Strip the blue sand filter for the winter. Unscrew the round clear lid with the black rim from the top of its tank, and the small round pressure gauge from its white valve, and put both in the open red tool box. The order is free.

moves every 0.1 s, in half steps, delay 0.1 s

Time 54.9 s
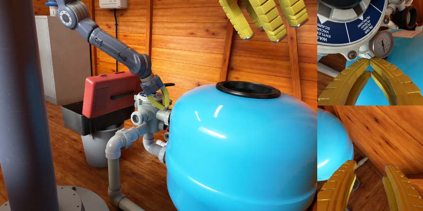C519 R539497330564577505509500400059e464419256 L512584489551585514582447523000e410487494

L551500517
L554500519
L532500501
L499498486
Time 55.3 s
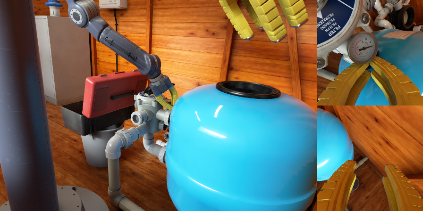C519 R539497330564577505509500400059e464419256 L521584492551585514582447523000e420485493

L464500475
L442500480
L438502497
L450500512
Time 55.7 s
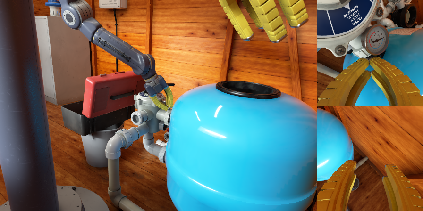C519 R539497330564577506509500400059e464419256 L511584488551585515582447523000e409487494

L476500516
L501500514
L516500505
L523500498
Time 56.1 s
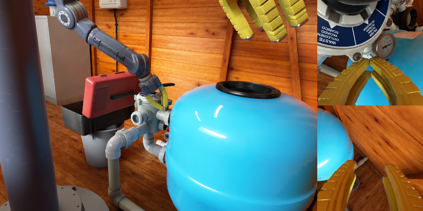C519 R539497330564577506509500400059e464419256 L508584490551585514582447523000e407487496

L535500500
L542500507
L551500517
L552500518
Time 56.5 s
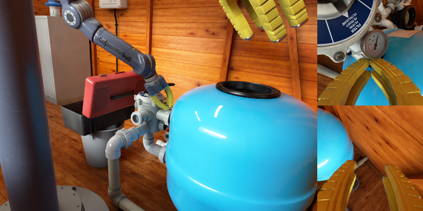C519 R539497330564577505509500400059e464419256 L517584491551585514582447523000e416485494

L531500503
L498500485
L464500475
L443500479
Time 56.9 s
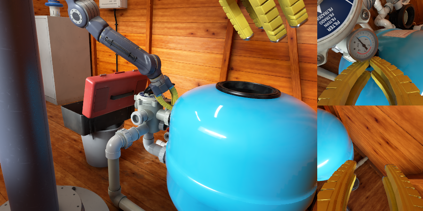C519 R539497330564577506509500400059e464419256 L518584489551585514582447523000e417486492

L438500497
L450500509
L473500509
L491500504
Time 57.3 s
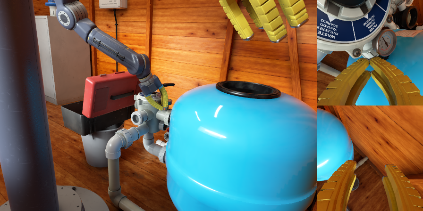C519 R539497330564577506509500400059e464419256 L507584489551585514582447523000e405488495

hold
L500502500
L498500499500500500525
L494488499
